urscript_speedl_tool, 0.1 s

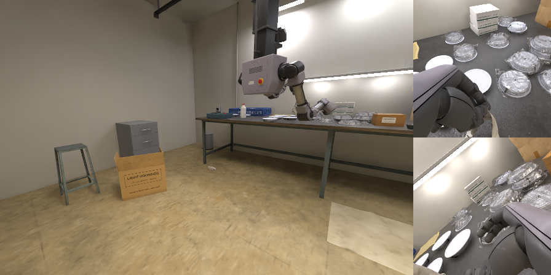R 1092 102 1576, -20 26 94, 98 0 21, 52, tips 15 13 124, 23 80 125, 5 80 126, -11 40 66, -27 37 59. L 992 -50 1777, 21 87 -45, -71 -18 -68, 0, tips 15 -54 119, 21 -58 126, 5 -42 118, -12 -43 55, -28 -40 51. Base. Camera 1037, -1 21 98, 100 2 0

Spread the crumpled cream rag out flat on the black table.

speedl(in_tool([0.000, 0.000, 0.000, 0.00, 0.00, 0.00]), a=5) # right
rq_move(117) # right
set_thumb([0.000, 0.000, 0.000]) # right
set_index([0.000, 0.000, 0.000]) # right
set_middle([0.000, 0.000, 0.000]) # right
set_ring([0.000, 0.000, 0.000]) # right
set_little([0.000, 0.000, 0.000]) # right
speedl(in_tool([0.000, 0.000, 0.000, 0.00, 0.00, 0.00]), a=5) # left
rq_move(254) # left
set_thumb([0.000, 0.000, 0.000]) # left
set_index([0.000, 0.000, 0.000]) # left
set_middle([0.000, 0.000, 0.000]) # left
set_ring([0.000, 0.000, 0.000]) # left
set_little([0.000, 0.000, 0.000]) # left
set_base([0.000, 0.000, 0.00])
